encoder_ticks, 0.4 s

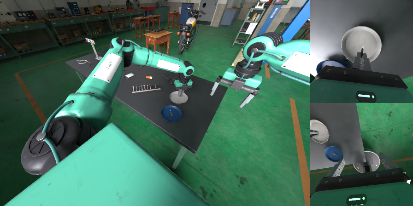R joints 106 16 -92 89 -75 93 -107, 578 10 252, 0 0 -100, 0 -100 0, 110. L joints 101 36 -119 80 102 -70 90, 687 263 56, 1 0 -100, 76 -65 0, 7. Torso joints 577. Camera 120 51 569, 54 43 -72, 62 -78 0
3250,2226,1001,3057,1193,3101,832,110,3195,2455,699,2961,3214,1254,3071,7,577

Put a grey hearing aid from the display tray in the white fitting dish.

3250,2226,1001,3056,1193,3101,832,110,3190,2455,700,2958,3212,1258,3069,5,577
